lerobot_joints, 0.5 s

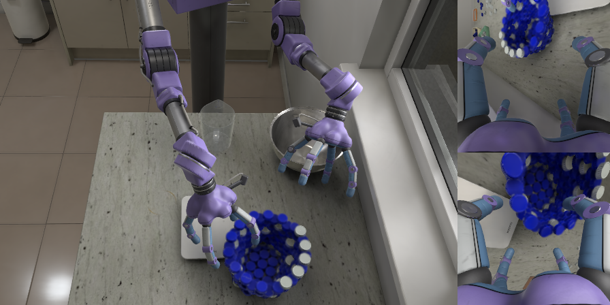R joints 57 11 42 43 -89 58, 872 -353 934, 42 12 -90, 71 -66 24, 157, tips 0 -91 179, 87 0 179, 0 86 179, -86 0 179. L joints 46 -16 60 42 -83 58, 840 -47 996, 50 -53 -68, -83 -51 -21, 193, tips 0 106 178, 105 0 179, 0 -106 178, -105 0 179. Camera 1388 -645 2071, -54 30 -79, 44 90 4
{"right_j1.pos": 56.8, "right_j2.pos": 10.7, "right_j3.pos": 41.7, "right_j4.pos": 43.1, "right_j5.pos": -89.4, "right_j6.pos": 58.1, "right_grip.pos": 81, "right_thumb_x.pos": 0.0, "right_thumb_y.pos": -90.8, "right_thumb_z.pos": 179.0, "right_index_x.pos": 87.3, "right_index_y.pos": 0.0, "right_index_z.pos": 179.3, "right_middle_x.pos": 0.0, "right_middle_y.pos": 86.1, "right_middle_z.pos": 179.2, "right_ring_x.pos": -86.2, "right_ring_y.pos": 0.0, "right_ring_z.pos": 179.1, "left_j1.pos": 46.1, "left_j2.pos": -15.8, "left_j3.pos": 60.3, "left_j4.pos": 41.6, "left_j5.pos": -83.0, "left_j6.pos": 57.5, "left_grip.pos": 99, "left_thumb_x.pos": 0.0, "left_thumb_y.pos": 105.9, "left_thumb_z.pos": 178.5, "left_index_x.pos": 105.4, "left_index_y.pos": 0.0, "left_index_z.pos": 178.8, "left_middle_x.pos": 0.2, "left_middle_y.pos": -106.2, "left_middle_z.pos": 178.3, "left_ring_x.pos": -105.5, "left_ring_y.pos": 0.1, "left_ring_z.pos": 178.8}

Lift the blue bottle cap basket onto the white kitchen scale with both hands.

{"right_j1.pos": 59.1, "right_j2.pos": 8.1, "right_j3.pos": 33.4, "right_j4.pos": 37.8, "right_j5.pos": -80.9, "right_j6.pos": 54.9, "right_grip.pos": 67, "right_thumb_x.pos": 0.0, "right_thumb_y.pos": -75.1, "right_thumb_z.pos": 178.9, "right_index_x.pos": 66.3, "right_index_y.pos": 0.0, "right_index_z.pos": 179.2, "right_middle_x.pos": -0.4, "right_middle_y.pos": 78.2, "right_middle_z.pos": 179.1, "right_ring_x.pos": -64.3, "right_ring_y.pos": 0.0, "right_ring_z.pos": 179.1, "left_j1.pos": 46.2, "left_j2.pos": -15.7, "left_j3.pos": 60.2, "left_j4.pos": 41.7, "left_j5.pos": -82.9, "left_j6.pos": 57.5, "left_grip.pos": 98, "left_thumb_x.pos": 0.0, "left_thumb_y.pos": 105.9, "left_thumb_z.pos": 178.5, "left_index_x.pos": 105.4, "left_index_y.pos": 0.0, "left_index_z.pos": 179.2, "left_middle_x.pos": -0.3, "left_middle_y.pos": -107.1, "left_middle_z.pos": 178.0, "left_ring_x.pos": -105.5, "left_ring_y.pos": 0.1, "left_ring_z.pos": 179.2}
